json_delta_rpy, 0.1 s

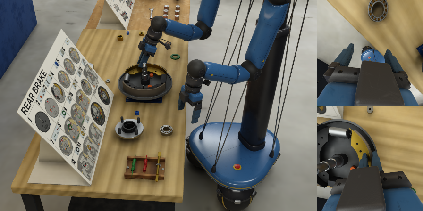R 543 -146 955, 40 -8 -91, -20 -98 0, 17. L 501 252 919, 14 1 -99, 8 -100 0, 94. Base. Camera 1182 1395 2038, -33 -70 -63, -90 44 -1

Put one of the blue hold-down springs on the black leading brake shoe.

{"right": {"position": {"x": -1.6, "y": -2.7, "z": 12.0}}, "left": {"position": {"x": 8.6, "y": -7.0, "z": 7.0}, "rotation": {"roll": 0.0, "pitch": 0.0, "yaw": -4.5}, "grip": 0.57}}
